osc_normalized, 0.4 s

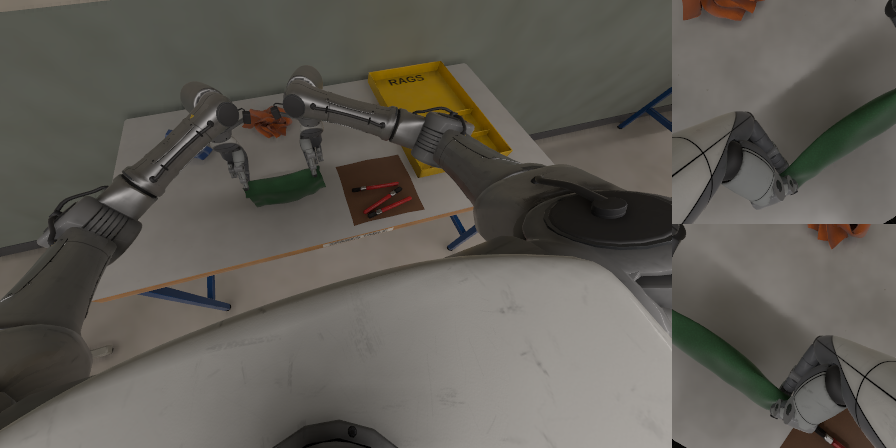R 566 -95 900, -76 5 -65, 65 -4 -76, 0, tips 17 40 134, 19 54 135, 7 49 68, -11 47 60. L 581 113 900, -76 6 -64, -64 4 76, 0, tips 17 -39 134, 18 -54 135, 7 -48 67, -11 -47 60. Base. Camera 116 -19 1462, 41 -14 -90, -31 -95 0

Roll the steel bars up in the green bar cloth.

[-0.144, 0.007, -0.084, 0.000, 0.000, 0.000, 1.00, 0.000, 0.000, 0.000, 0.000, 0.000, 0.000, 0.000, 0.000, 0.000, 0.000, 0.000, 0.000, -0.145, 0.009, -0.080, 0.000, 0.000, 0.000, 1.00, 0.000, 0.000, 0.000, 0.000, 0.000, 0.000, 0.000, 0.000, 0.000, 0.000, 0.000, 0.000, 0.000, 0.000, 0.000]
